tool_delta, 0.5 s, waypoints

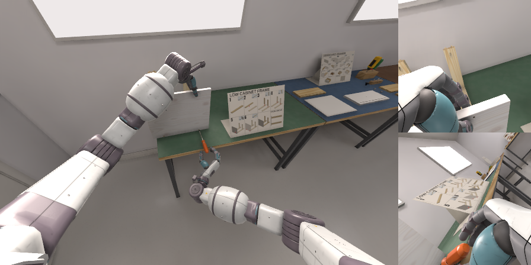R 49 728 535, -25 1 97, 96 -11 25, 44, tips 21 25 153, 33 90 154, 9 90 154. L -23 428 734, 34 94 10, 27 1 -96, 12, tips 22 -45 152, 33 -78 154, 10 -78 153. Base. Head 2 46. Camera 1535, 0 72 70, 100 0 0

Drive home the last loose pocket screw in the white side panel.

R502500501500500500490t500506500i500496500m500495500 L498501506499500500488t502479492i498515495m498512496 B500500500
